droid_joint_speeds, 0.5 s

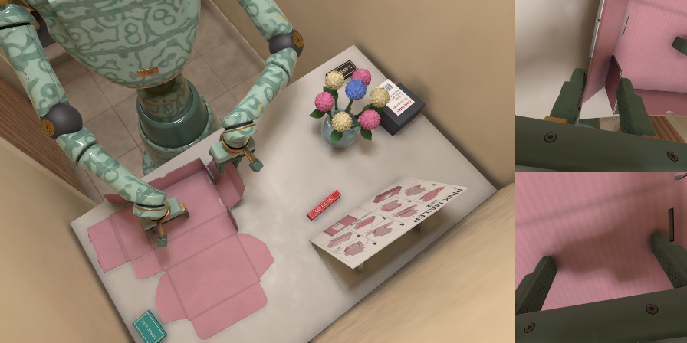R joints 53 1 -60 42 70 -91 54, 520 -75 15, 0 0 -100, 15 -99 0, 100. L joints 42 30 -49 97 91 -111 94, 449 139 132, 4 -22 -97, 18 -96 22, 35. Torso joints 441. Base. Camera 859 106 1148, -34 10 -94, 31 95 -1

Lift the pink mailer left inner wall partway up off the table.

[0.00, 0.00, 0.00, 0.00, 0.00, 0.00, 0.00, 0.09, 0.17, 0.01, -0.11, 0.05, 0.18, -0.23, 0.26, 0.68, 0.000, 0.000, 0.000, -0.002]
